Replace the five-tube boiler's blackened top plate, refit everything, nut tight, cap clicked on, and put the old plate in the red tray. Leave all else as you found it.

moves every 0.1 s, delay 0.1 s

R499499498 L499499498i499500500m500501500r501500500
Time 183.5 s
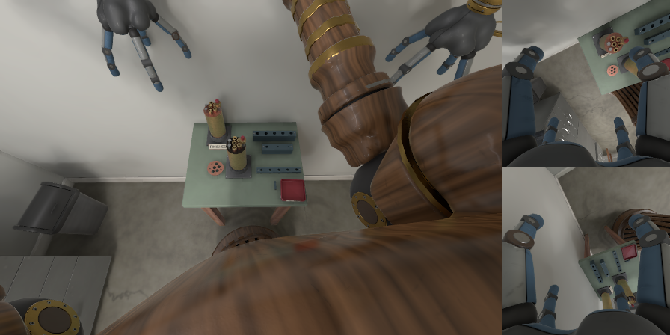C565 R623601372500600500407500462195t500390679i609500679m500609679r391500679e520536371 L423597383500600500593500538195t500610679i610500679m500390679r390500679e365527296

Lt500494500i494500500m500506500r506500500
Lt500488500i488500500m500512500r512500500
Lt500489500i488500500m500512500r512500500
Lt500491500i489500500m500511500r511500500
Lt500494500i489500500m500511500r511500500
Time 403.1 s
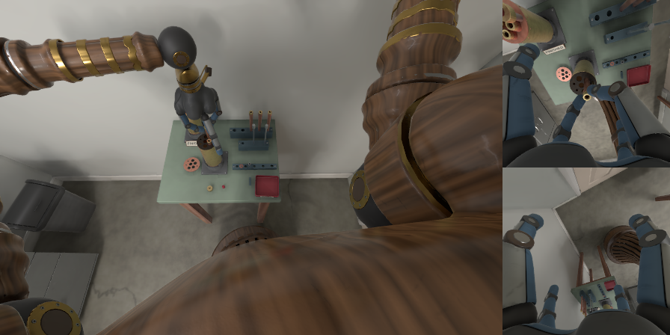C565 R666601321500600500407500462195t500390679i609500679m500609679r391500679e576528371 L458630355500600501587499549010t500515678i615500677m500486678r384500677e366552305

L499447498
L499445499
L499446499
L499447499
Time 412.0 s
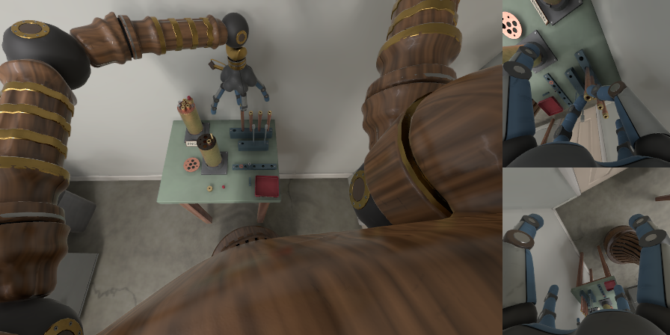C565 R666601321500600500407500462195t500390679i609500679m500609679r391500679e576528370 L488651392501600498470502595009t500515677i615500677m496486678r385500677e408557328

hold
L500499499
hold
hold
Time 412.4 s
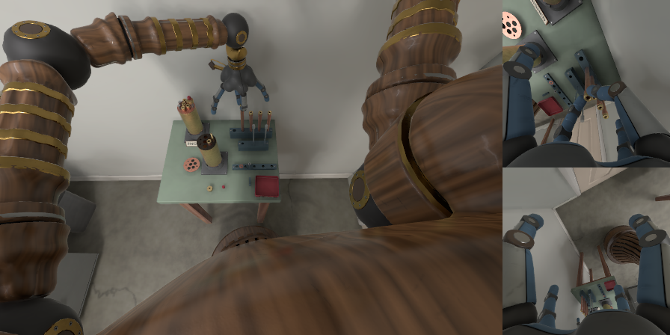C565 R666601321500600500407500462195t500390679i609500679m500609679r391500679e576528370 L488651392501600498470502595009t500515677i615500677m498486678r385500677e408557328

L499503498
L499508498m504523485
L499512498
L499514498
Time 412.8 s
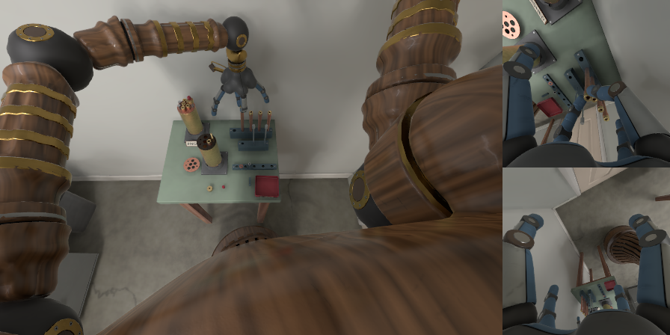C565 R666601321500600500407500462195t500390679i609500679m500609679r391500679e575528370 L488656392501600498470502595009t500515677i615500677m499486678r385500677e408559329

L499516498
L499515498
L499511498501500500500
L499507499
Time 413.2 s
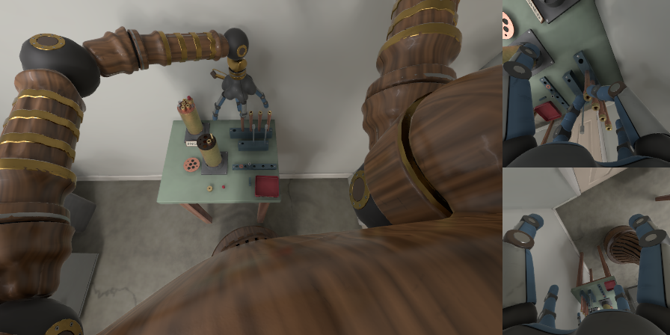C565 R666601321500600500407500462195t500390679i609500679m500609679r391500679e576528370 L488662392501600499470502595009t500515677i615500677m500486678r385500677e409563329

hold
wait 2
L499500498t500489493m501517489
Lt500496498m500506497
Lt500501500m500499500
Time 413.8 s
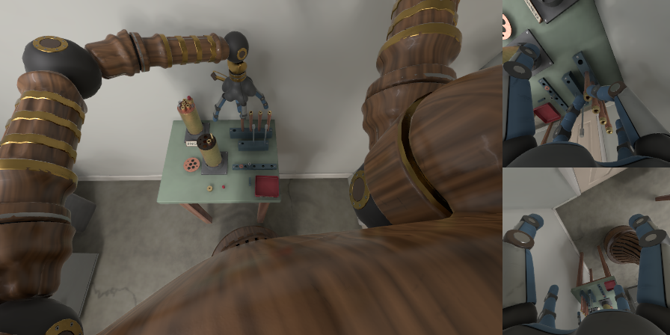C565 R666601321500600500407500462195t500390679i609500679m500609679r391500679e575528370 L488663392501600499470501595010t500515677i615500677m500485678r385500677e409563329

Lt500501500m500499500
Lt500502500m500499500
Lt500502500m500498500
Lt500505500i507500497m500495500r493500497
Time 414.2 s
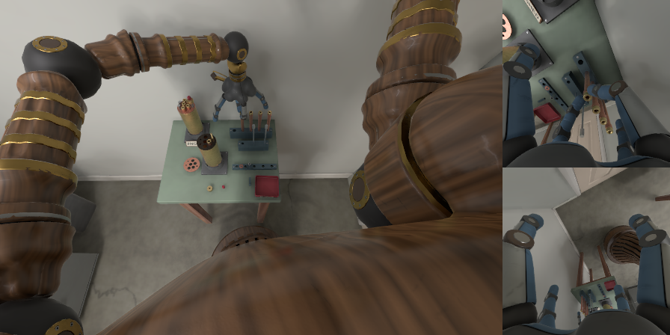C565 R666601321500600500407500462195t500390679i609500679m500609679r391500679e575528370 L488663392501600499470501595015t500517677i615500677m500483678r385500677e409563329

Lt500507501i519500490m500493500r482500490
Lt500505501i520500489r480500488
Lt500502501i519500488m500497500r481500488
Li514500490m500499501r487500490
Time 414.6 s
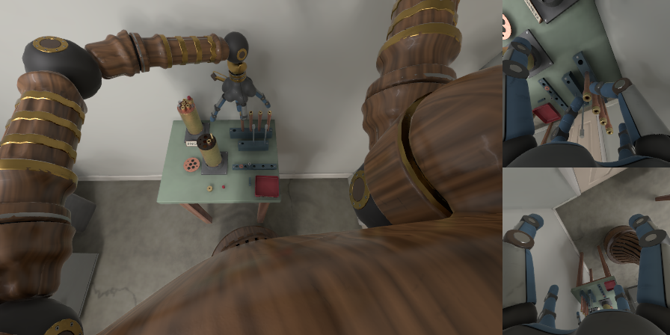C565 R666601321500600500407500462195t500390679i609500679m500609679r391500679e575528370 L488663392501600499470501595027t500523678i636500666m500477678r365500666e409563329

Li509500492r490500492
Li505500495r494500495
Li504500497
hold
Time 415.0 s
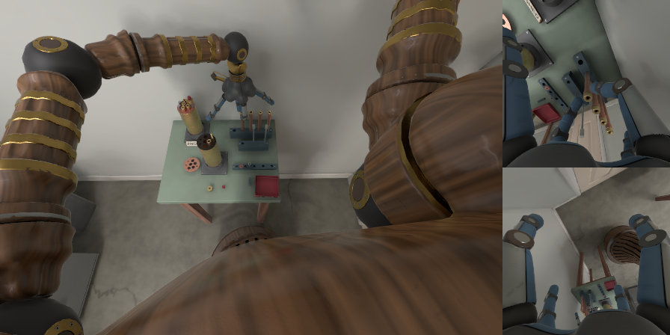C565 R666601321500600500407500462195t500390679i609500679m500609679r391500679e575528370 L488663392501600499470501595027t500523679i641500662m500476679r355500658e409563329

Li505500496
Lm500501499
L500495498t500498499i499500500m500504498
L500490498t500500501i499500500m500501500
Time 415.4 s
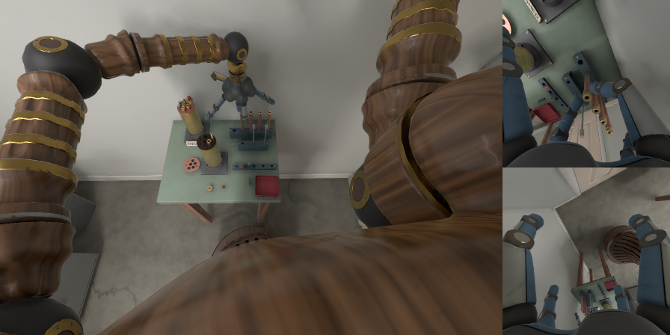C565 R666601321500600500407500462195t500390679i609500679m500609679r391500679e575528370 L488662392501600499470501595026t500523678i644500659m500478678r354500658e409563329

L499480499t500498499m500503499
L499470498t500501501i505500496m500499501
L494465490t500499500i505500496
L486466479t500500501
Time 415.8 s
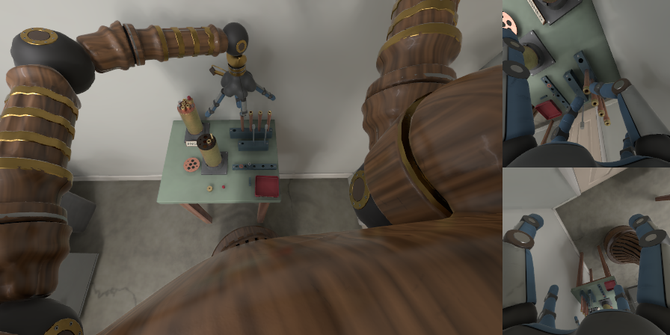C565 R666601321500600500407500462195t500390679i609500679m500609679r391500679e575528370 L487651391501600499470501595024t500522679i643500661m500479679r354500658e406556328

L478473469500501500500i503500497
L473482461
L471488458
L470489457
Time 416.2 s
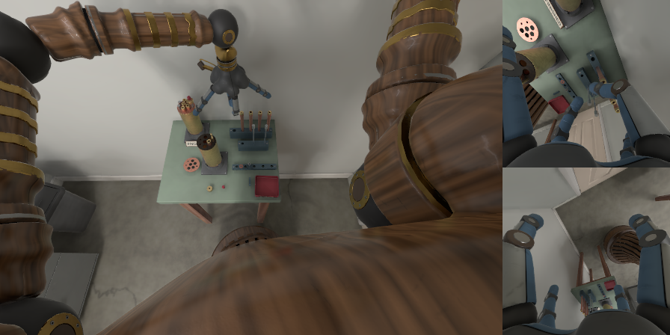C565 R666601321500600500407500462195t500390679i609500679m500609679r391500679e576528370 L478643378501600500471500596024t500522679i645500658m500478679r354500658e390547320

L471489457
L471489457499501501500
L471490457
L471492458e467494475
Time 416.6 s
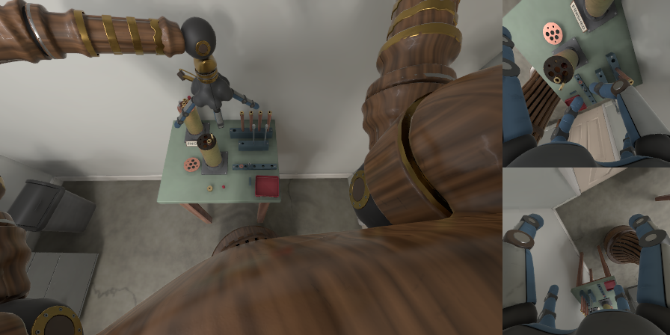C565 R666601321500600500407500462195t500390679i609500679m500609679r391500679e576528371 L466638360500600501471499596024t500522679i646500658m500478679r354500658e375540310

L478504469
L489522484499500500500
L497526494
L500519499
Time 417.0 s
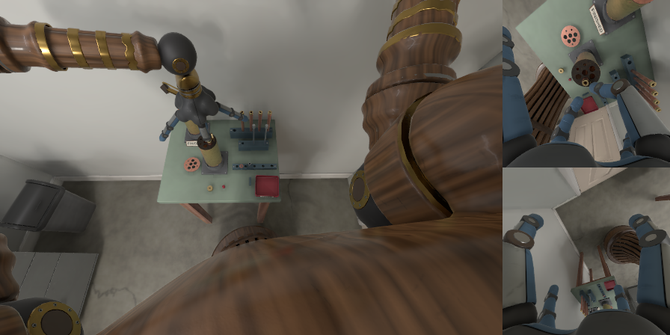C565 R666601322500600500407500462195t500390679i609500679m500609679r391500679e576528371 L459644350500600500472500596024t500522679i646500658m500478679r354500658e369544306

L500509499
hold
L499499497
hold
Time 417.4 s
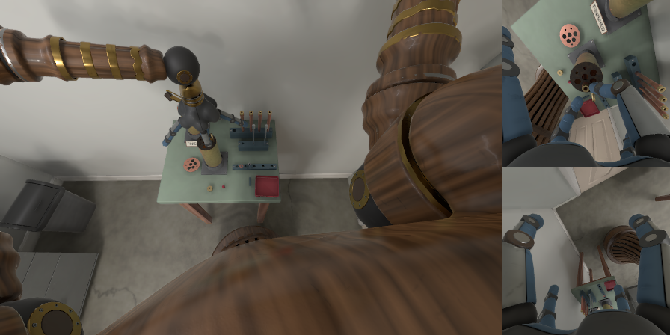C565 R666601321500600500407500462195t500390679i609500679m500609679r391500679e576528371 L459646349500600500472500596024t500522679i646500658m500478679r354500658e368545306

hold
hold
hold
hold
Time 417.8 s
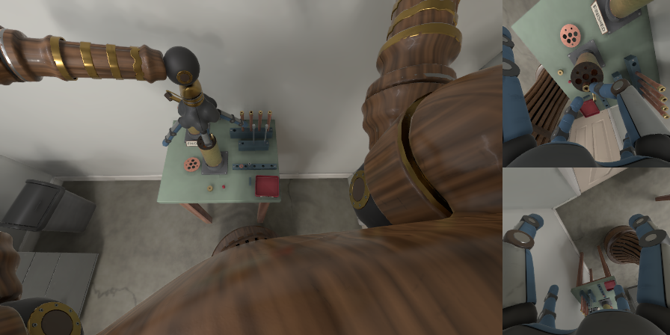C565 R666601321500600500407500462195t500390679i609500679m500609679r391500679e576528371 L459646350500600500472500596024t500522679i646500658m500478679r354500658e369545306

L499503498
L499508498
L499512499
L500514499
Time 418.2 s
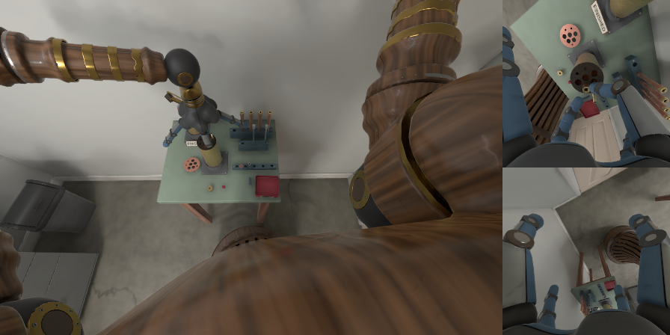C565 R666601321500600500407500462195t500390679i609500679m500609679r391500679e576528371 L459650350500600500472500596024t500522679i646500658m500478679r354500658e369547307

L500511499
L499507498
L499503498
hold
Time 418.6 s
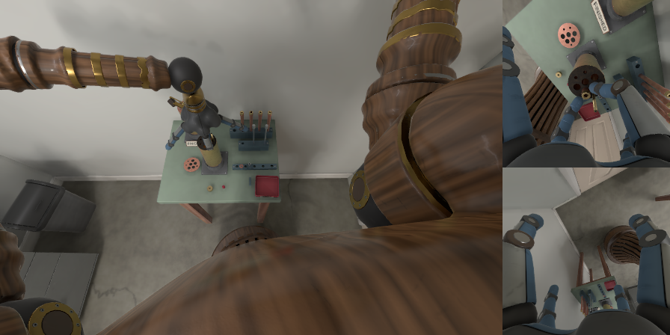C565 R666601321500600500407500462195t500390679i609500679m500609679r391500679e576528371 L459654349500600500472500596024t500522679i646500658m500478679r354500658e369549307

hold
hold
Lt500496500m500503500
L500500498t500494500m500505500
Lm500505500
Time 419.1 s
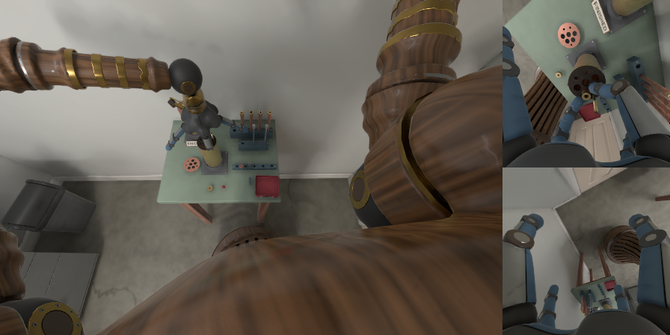C565 R666601321500600500407500462195t500390679i609500679m500609679r391500679e576528371 L459654349500600500472500596019t500519679i646500658m500480679r354500658e369549307

L500499498t500494500m500505500
Lt500500499m500506500
Lt500493496i498500502m500510495r501500501
Lt500486491i492500506m500519487r505500504
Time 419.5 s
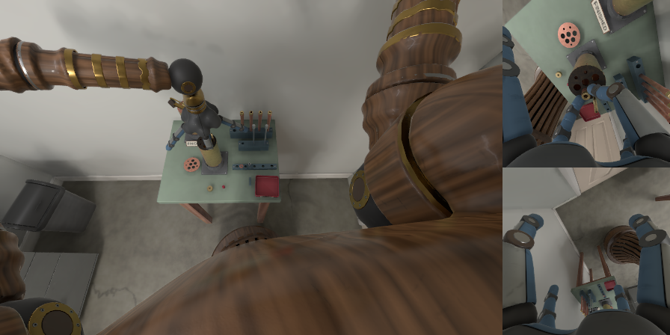C565 R666601321500600500407500462195t500390679i609500679m500609679r391500679e576528371 L459654349500600500472500596013t500517679i646500658m500484680r354500658e369549307

Lt500480488m500525482r509500507
Li492500506m500523484
Li492500506m500524484r508500506
L500498499i492500505r508500506
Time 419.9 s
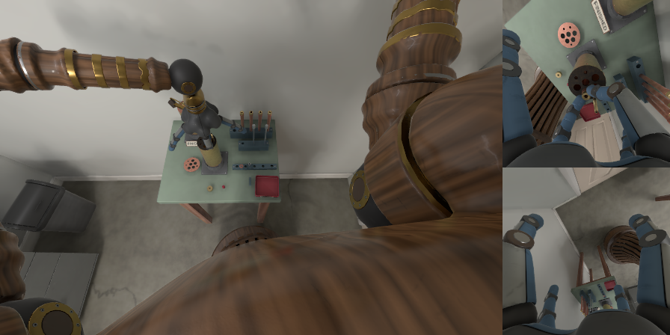C565 R666601321500600500407500462195t500390679i609500679m500609679r391500679e576528371 L459654349500600500472500596010t500514678i636500665m500485678r363500665e369549307

L500493499i492500505r508500505
L500486498i492500505r508500505
L499476498i492500505r508500505
L499467498i492500504r508500505
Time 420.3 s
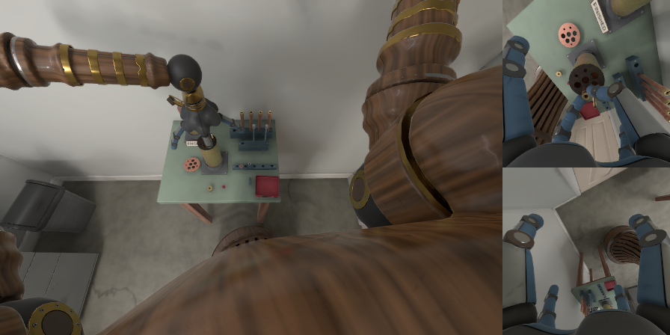C565 R666601321500600500407500462195t500390679i609500679m500609679r391500679e576528371 L459648349500600500472500596010t500514678i626500671m500485678r373500672e369546306

L499457498i492500504r508500504
L499450499i493500504
L499447499
L500447498i496500502r504500502
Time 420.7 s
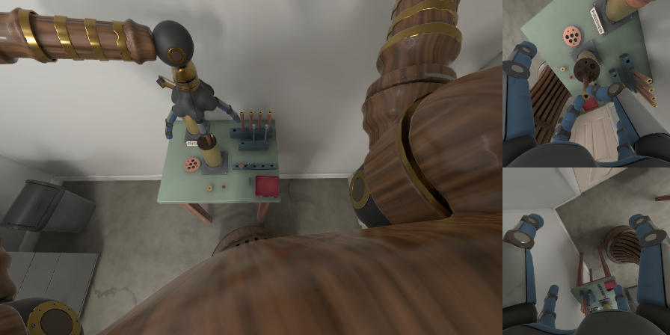C565 R666601321500600500407500462195t500390679i609500679m500609679r391500679e576528371 L459628349500600500472500596010t500514678i618500676m500485678r381500676e368534303

L499447498
L499446499e502480493
L500446499e499495497
L500448498e500497499
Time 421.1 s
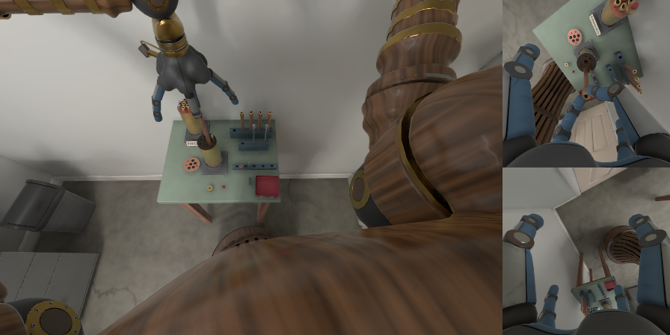C565 R666601321500600500407500462195t500390679i609500679m500609679r391500679e576528371 L459601349500600500472500596010t500514678i615500677m500485678r384500677e367525299

L499450499e503488497
L499454499e505491500
L500471500e504505506
L501490502e504513510
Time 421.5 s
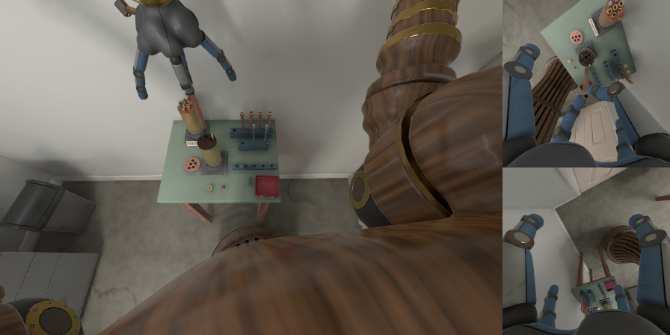C565 R666601321500600500407500462195t500390679i609500679m500609679r391500679e576528371 L459586350500600500471500596010t500514678i615500677m500485678r384500677e368523298

L503500507
L505501511500501500500
L507500515
L509499519
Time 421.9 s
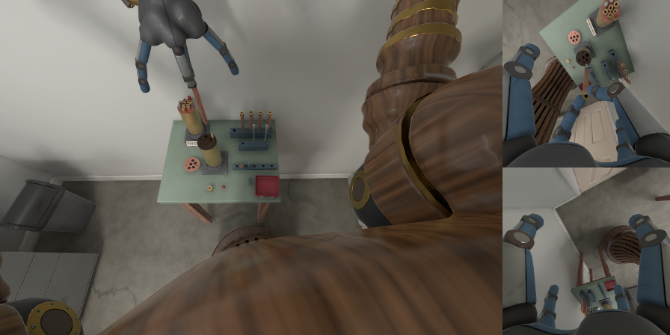C565 R666601321500600500407500462195t500390679i609500679m500609679r391500679e576528371 L461586355500600499472501596010t500514678i615500677m500485678r384500677e371525302

L511499523
L512502527
L512515529
L512530529
